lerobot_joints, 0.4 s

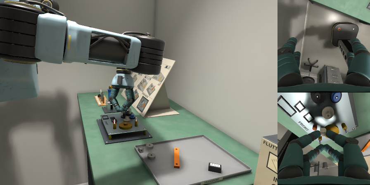R joints 80 11 -89 84 -92 102 -58, 416 -17 98, -20 -18 -96, 66 -75 1, 9, tips 19 -13 130, 19 12 131, -19 6 130, -19 -5 130. L joints 118 103 -88 133 -73 116 -56, 281 383 273, 0 0 -100, 0 -100 0, 112, tips 19 66 131, 19 -66 131, -19 -66 131, -19 66 131. Torso joints 683. Base. Camera 11 -693 373, 57 78 -26, 81 -58 2
{"right_j1.pos": 80.2, "right_j2.pos": 10.9, "right_j3.pos": -88.8, "right_j4.pos": 83.5, "right_j5.pos": -91.7, "right_j6.pos": 101.7, "right_j7.pos": -57.9, "right_grip.pos": 8, "right_thumb_x.pos": 18.6, "right_thumb_y.pos": -13.5, "right_thumb_z.pos": 130.4, "right_index_x.pos": 18.6, "right_index_y.pos": 11.5, "right_index_z.pos": 130.7, "right_middle_x.pos": -18.6, "right_middle_y.pos": 5.8, "right_middle_z.pos": 130.0, "right_ring_x.pos": -18.6, "right_ring_y.pos": -5.4, "right_ring_z.pos": 130.1, "left_j1.pos": 118.2, "left_j2.pos": 103.1, "left_j3.pos": -87.9, "left_j4.pos": 133.4, "left_j5.pos": -73.4, "left_j6.pos": 115.6, "left_j7.pos": -56.0, "left_grip.pos": 100, "left_thumb_x.pos": 18.6, "left_thumb_y.pos": 66.1, "left_thumb_z.pos": 131.0, "left_index_x.pos": 18.6, "left_index_y.pos": -66.1, "left_index_z.pos": 131.0, "left_middle_x.pos": -18.6, "left_middle_y.pos": -66.1, "left_middle_z.pos": 131.0, "left_ring_x.pos": -18.6, "left_ring_y.pos": 66.1, "left_ring_z.pos": 131.0, "t1.pos": 683.4, "forward.pos": 0.0, "left.pos": 0.0, "turn_left.pos": 0.0}

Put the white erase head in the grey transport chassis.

{"right_j1.pos": 79.8, "right_j2.pos": -2.5, "right_j3.pos": -94.7, "right_j4.pos": 74.1, "right_j5.pos": -97.6, "right_j6.pos": 98.1, "right_j7.pos": -84.9, "right_grip.pos": 0, "right_thumb_x.pos": 18.6, "right_thumb_y.pos": -5.2, "right_thumb_z.pos": 127.1, "right_index_x.pos": 18.6, "right_index_y.pos": -2.3, "right_index_z.pos": 125.0, "right_middle_x.pos": -18.6, "right_middle_y.pos": -5.5, "right_middle_z.pos": 124.1, "right_ring_x.pos": -18.6, "right_ring_y.pos": 6.0, "right_ring_z.pos": 124.2, "left_j1.pos": 118.2, "left_j2.pos": 103.0, "left_j3.pos": -87.9, "left_j4.pos": 133.4, "left_j5.pos": -73.2, "left_j6.pos": 115.5, "left_j7.pos": -55.8, "left_grip.pos": 100, "left_thumb_x.pos": 18.6, "left_thumb_y.pos": 66.1, "left_thumb_z.pos": 131.0, "left_index_x.pos": 18.6, "left_index_y.pos": -66.1, "left_index_z.pos": 131.0, "left_middle_x.pos": -18.6, "left_middle_y.pos": -66.1, "left_middle_z.pos": 131.0, "left_ring_x.pos": -18.6, "left_ring_y.pos": 66.1, "left_ring_z.pos": 131.0, "t1.pos": 683.4, "forward.pos": -0.1, "left.pos": 0.0, "turn_left.pos": 0.0}
